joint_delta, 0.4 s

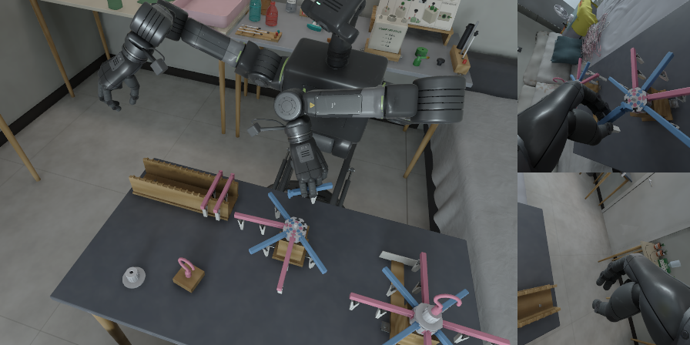R joints 157 63 -119 97 78 -105 55, 467 -458 341, -17 -16 -97, 77 -63 -4, 23, tips 15 28 125, 24 66 126, 6 66 125, -10 40 66, -22 39 60. L joints 137 8 -107 104 99 -103 115, 434 46 219, -16 21 -96, -83 -56 1, 7, tips 15 -36 124, 23 -58 125, 6 -58 125, -10 -43 56, -22 -42 51. Torso joints 170. Base. Camera 1001 114 861, -64 -23 -73, -39 92 6

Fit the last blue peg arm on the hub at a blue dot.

R500500500500500500499501t500500500i500500500m500500500r500501499l500500500 L478527433498537492613493t502480493i498511496m500509496r500500500l501501500 B500500500
